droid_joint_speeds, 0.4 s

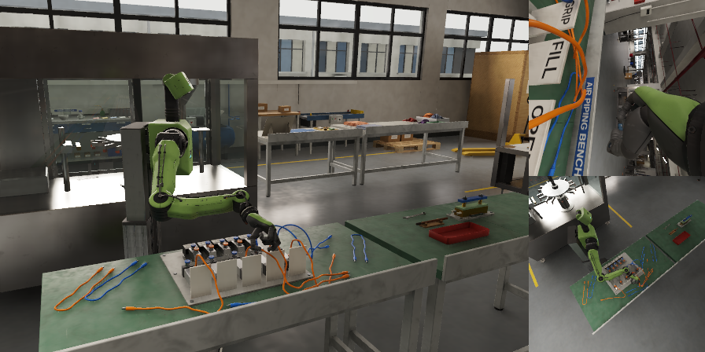R joints -2 59 103 -72 18, 464 -592 1029, -10 -74 -66, 97 -23 12, 9, tips 18 30 106, 17 65 108, 7 44 74, -10 40 66. Torso joints 781. Base. Camera 446 -1933 1629, 1 97 -24, 100 -1 1

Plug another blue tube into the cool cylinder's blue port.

[0.15, -0.07, -0.20, -0.36, 0.33, 0.90, 0.000, 0.000, 0.000, 0.000, 0.000, 0.000, 0.000, 0.000, 0.000, 0.000, 0.000, 0.000, 0.000, 0.000, 0.000, 0.000]
